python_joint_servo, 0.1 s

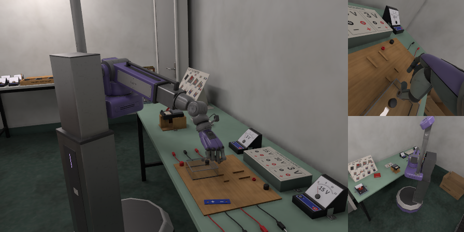R joints 88 78 86 -17 -44 29, 45 -663 74, 1 0 -100, -31 -95 0, 13, tips 17 25 104, 17 70 105, 6 37 87, -9 31 78, -18 33 70. Torso joints 696. Base. Camera -777 -1274 606, 67 68 -31, 71 -71 -4
arm.servo_j([1.543, 1.356, 0.086, -0.295, -0.762, 0.501])
arm.gripper.move(0.013)
arm.move_thumb(0.017, 0.025, 0.104)
arm.move_index(0.017, 0.070, 0.105)
arm.move_middle(0.006, 0.037, 0.087)
arm.move_ring(-0.009, 0.031, 0.078)
arm.move_little(-0.018, 0.033, 0.070)
torso.move(0.696)
base.move(0.000, 0.000, 0.000)

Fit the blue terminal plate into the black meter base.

arm.servo_j([1.604, 1.351, 0.135, -0.399, -0.799, 0.678])
arm.move_middle(0.006, 0.037, 0.086)
arm.move_ring(-0.009, 0.031, 0.077)
